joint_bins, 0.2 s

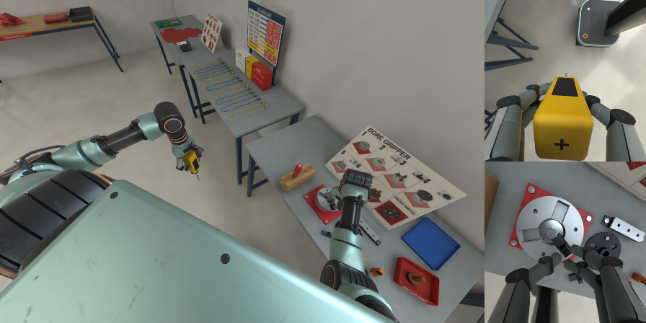R joints 16 -4 81 -13 -93 99, 525 -244 108, 7 -15 -99, -16 -98 14, 7, tips 0 -14 145, 12 15 147, -12 5 143. L joints -10 65 128 64 -96 34, 353 374 279, 0 -1 -100, -100 0 0, 36, tips 0 26 145, 12 -27 147, -12 -27 146. Torso joints 930. Base. Camera 118 32 830, 50 24 -83, 43 -90 0

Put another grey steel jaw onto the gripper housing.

123 131 141 133 121 107 55 128 125 128 128 131 128 128 135 129 128 127 128 128 127 128 42 128 128 128 128 128 128 128 128 128 128 128 128 128
